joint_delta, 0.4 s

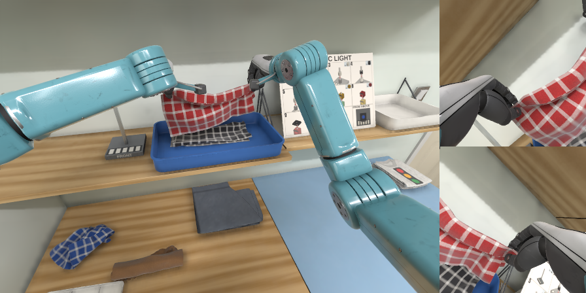R joints 63 20 -18 90 16 -74 18, 667 -250 1377, 56 0 -83, 83 0 56, 1, tips 16 41 122, 22 58 125, 4 56 124. L joints 99 8 -83 73 28 -70 72, 666 2 1377, 56 0 -83, -83 0 -56, 0, tips 16 -41 123, 21 -55 125, 4 -56 124. Torso joints 490. Base. Head -13 34. Camera 109 -19 1565, 80 -18 -57, -22 -98 0

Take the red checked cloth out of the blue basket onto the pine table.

R438532525664498434532499t502512495i499490496m500497499 L508549498673469396567500t501487495i499511496m500502499 B500500500 E500501
